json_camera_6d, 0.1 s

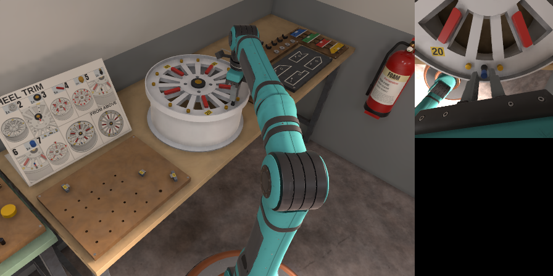R 98 -156 1207, -8 71 69, 42 -61 67, 21. Base. Camera 919, 8 -71 -70
{"arm": {"position": [0.098, -0.156, 1.207], "rotation": [-0.905, -0.344, 0.250, 0.417, -0.609, 0.674], "gripper": 0.021}, "base": [0.000, 0.000, 0.000]}

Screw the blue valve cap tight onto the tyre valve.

{"arm": {"position": [0.099, -0.156, 1.207], "rotation": [-0.987, 0.046, -0.156, -0.143, -0.700, 0.699], "gripper": 0.021}, "base": [0.000, 0.000, 0.000]}
